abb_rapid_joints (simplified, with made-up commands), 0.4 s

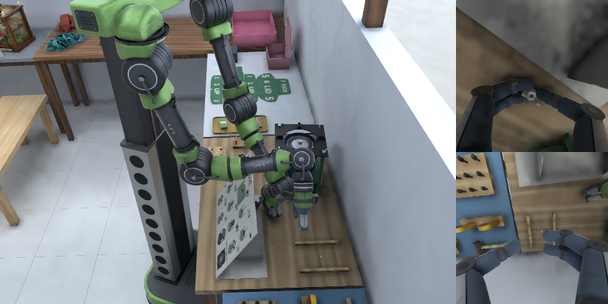R joints -15 10 94 -40 -97 -104, 536 -170 262, 0 0 -100, -37 93 0, 30, tips 0 -24 129, 12 23 131, -12 23 131. L joints -32 18 36 -4 -94 -5, 372 50 0, 0 0 -100, -79 61 1, 8, tips 0 15 129, 12 -6 131, -12 -15 131. Torso joints 837. Base. Camera 663 -1054 1327, -30 70 -65, 93 36 -4
T_ROB_R: MoveAbsJ [-15.3,10.2,94.4,-40.1,-97.1,-104.3], v10, fine, tool0;
T_ROB_R: g_MoveTo 30.0;
T_ROB_R: Set_thumb [0.0,-23.9,129.4];
T_ROB_R: Set_index [11.5,23.0,130.8];
T_ROB_R: Set_middle [-11.5,23.4,130.7];
T_ROB_L: MoveAbsJ [-31.8,18.2,36.0,-3.9,-94.2,-4.6], v10, fine, tool0;
T_ROB_L: g_MoveTo 7.8;
T_ROB_L: Set_thumb [0.0,14.7,128.6];
T_ROB_L: Set_index [11.5,-5.7,130.7];
T_ROB_L: Set_middle [-11.5,-14.9,130.8];
Set_torso [836.9];
Set_base [0.0,0.0,0.0];

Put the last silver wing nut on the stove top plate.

T_ROB_R: MoveAbsJ [-15.4,10.1,94.6,-40.2,-97.1,-104.3], v10, fine, tool0;
T_ROB_R: g_MoveTo 30.1;
T_ROB_R: Set_thumb [0.0,-23.8,129.4];
T_ROB_R: Set_index [11.5,23.6,130.5];
T_ROB_R: Set_middle [-11.5,23.6,130.7];
T_ROB_L: MoveAbsJ [-31.8,15.6,42.1,-4.0,-97.6,-5.0], v80, fine, tool0;
T_ROB_L: g_MoveTo 2.2;
T_ROB_L: Set_thumb [0.0,10.7,126.6];
T_ROB_L: Set_index [11.5,-5.3,128.7];
T_ROB_L: Set_middle [-11.5,-10.9,128.8];
Set_base [-0.1,-0.1,0.0];
